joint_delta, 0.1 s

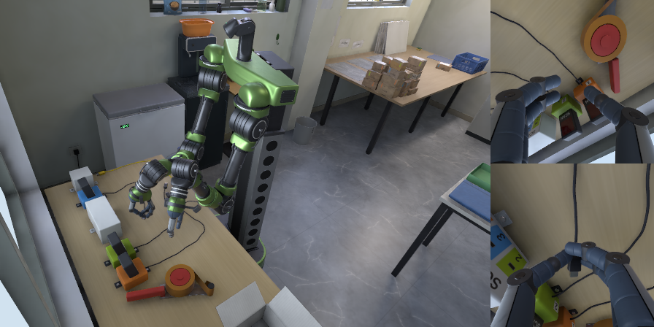R joints -48 29 85 -28 -86 -134, 515 188 865, -2 4 -100, -100 4 2, 0, tips 0 -8 142, 12 0 141, -12 17 148. L joints 23 12 139 -24 -107 -158, 435 423 1001, 12 7 -99, 49 86 12, 30, tips 0 24 145, 12 -23 147, -12 -23 147. Torso joints 551. Base. Camera 600 1173 1906, -39 -70 -60, -91 40 13

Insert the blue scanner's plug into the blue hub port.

R514532452429401684500t500522488i500492496m500473487 L500500500500500500501t500500500i500500499m500500499 B500500500
